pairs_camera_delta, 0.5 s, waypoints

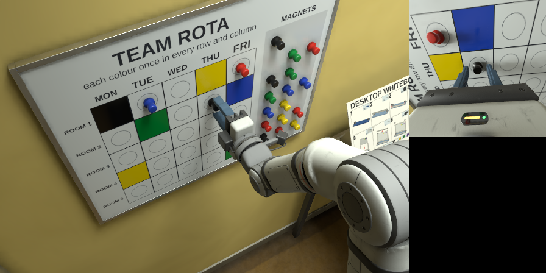R 34 -67 892, -46 -68 58, 3 64 77, 42. Camera 1880, -4 -63 -78

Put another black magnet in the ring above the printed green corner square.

position x=+86 y=-9 z=+3 rotation rx=+0.4 ry=+0.3 rz=-0.1 grip=-7
